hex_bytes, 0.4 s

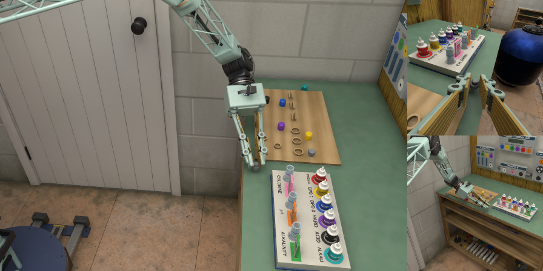R 155 780 822, 13 50 -85, -99 0 -15, 21. Camera 821, 0 64 77, 100 0 0

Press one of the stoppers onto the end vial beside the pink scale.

8446B167C7FB56A806FF4
